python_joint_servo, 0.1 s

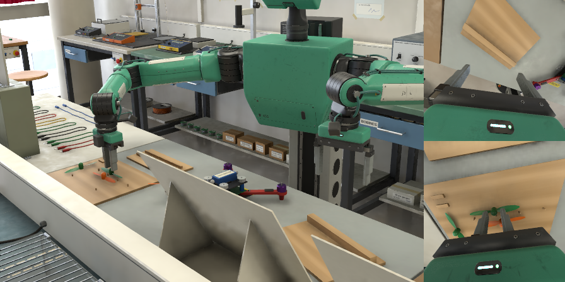R joints 78 63 -80 99 -96 89 48, 581 -400 39, 0 0 -100, 22 98 0, 28. L joints 105 63 -96 102 98 -95 -143, 564 383 171, 0 0 -100, -3 -100 0, 110. Torso joints 595. Base. Camera 1688 825 680, -76 -56 -33, -58 81 -4
right.servo_j([1.353, 1.103, -1.402, 1.727, -1.672, 1.557, 0.837])
right.gripper.move(0.028)
left.servo_j([1.831, 1.104, -1.681, 1.786, 1.705, -1.665, -2.495])
left.gripper.move(0.110)
torso.move(0.595)
base.move(0.000, 0.000, 0.000)

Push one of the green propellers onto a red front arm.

right.servo_j([1.338, 1.102, -1.406, 1.723, -1.681, 1.539, 0.835])
